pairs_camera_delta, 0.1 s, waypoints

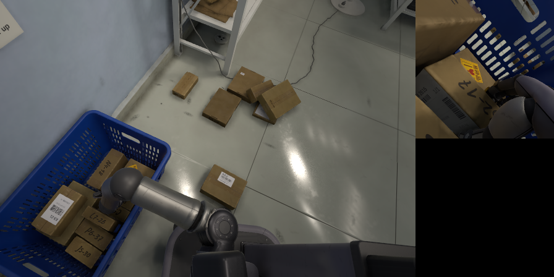R -357 221 1010, -7 33 94, 43 -84 33, 48, tips 13 7 105, 17 68 105, 3 68 105, -10 68 102. Base. Camera 1104, 10 -45 -89

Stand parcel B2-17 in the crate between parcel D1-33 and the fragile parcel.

position x=+0 y=+0 z=+0 grip=+7 thumb thumb_x=+0 thumb_y=-3 thumb_z=+0 index index_x=+0 index_y=+5 index_z=+0 middle middle_x=+1 middle_y=+5 middle_z=+0 ring ring_x=+0 ring_y=+5 ring_z=+0 | base forward=+0 left=-1 turn_left=+0.0
